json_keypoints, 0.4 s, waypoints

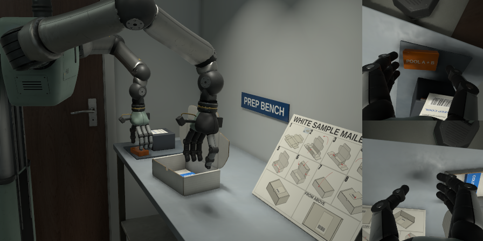R 562 -226 1034, -12 -6 -99, -46 89 0, 59, tips 0 -39 145, 23 38 147, 0 38 147, -23 38 146. L 341 327 936, 0 0 -100, -51 86 0, 102, tips 0 60 145, 23 -59 147, 0 -59 147, -23 -59 147. Base. Camera 450 -1323 1391, 5 98 -21, 100 -5 0
{"right": {"points": [575.7, -218.6, 1153.2, 579.8, -261.5, 1034.4, 543.6, -190.9, 1034.2], "thumb": [0.0, -39.1, 144.8], "index": [23.0, 37.8, 146.7], "middle": [0.0, 37.9, 146.6], "ring": [-23.0, 37.9, 146.4]}, "left": {"points": [340.9, 327.3, 1056.4, 310.1, 379.6, 936.3, 372.6, 275.2, 936.5], "thumb": [0.0, 60.5, 145.2], "index": [23.0, -58.9, 146.7], "middle": [0.0, -58.9, 147.0], "ring": [-23.0, -58.9, 146.6]}, "base": [0.0, 0.0, 0.000]}

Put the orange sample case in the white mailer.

{"right": {"points": [575.4, -219.1, 1153.3, 579.6, -262.1, 1034.5, 543.2, -191.1, 1034.3], "thumb": [0.0, -39.3, 145.2], "index": [23.0, 38.4, 146.7], "middle": [0.0, 38.3, 146.7], "ring": [-23.0, 38.3, 146.4]}, "left": {"points": [340.1, 320.1, 1047.3, 305.8, 370.5, 927.2, 374.6, 269.3, 927.4], "thumb": [0.0, 60.8, 145.1], "index": [23.0, -59.3, 146.7], "middle": [0.0, -59.3, 147.0], "ring": [-23.0, -59.3, 146.5]}, "base": [0.0, -0.2, 0.000]}
